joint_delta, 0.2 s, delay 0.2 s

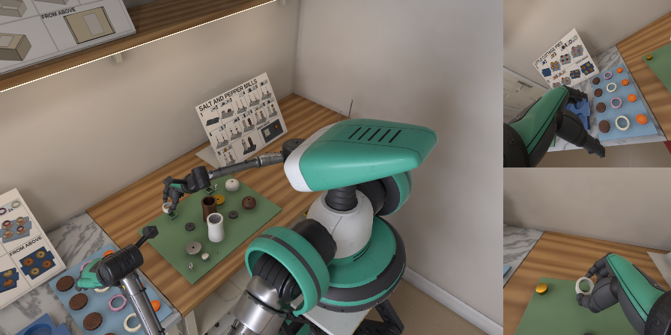R joints 82 4 -85 70 38 -63 99, 612 143 72, 12 42 -90, 96 -26 0, 20, tips 15 22 124, 14 69 125, 7 45 63, -10 43 56, -22 42 51. L joints -4 55 56 126 64 -108 16, 342 481 239, 0 0 -100, -96 -26 0, 96, tips 15 12 123, 21 -106 124, 4 -106 125, -13 -107 122, -28 -104 102. Torso joints 264. Base. Camera -231 600 1037, 52 -55 -65, -73 -69 0

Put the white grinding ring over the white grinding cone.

R501665508724467356639485t501519496i503482495m500500500r500500500l501500500 L501501501500501499500500 B500500500
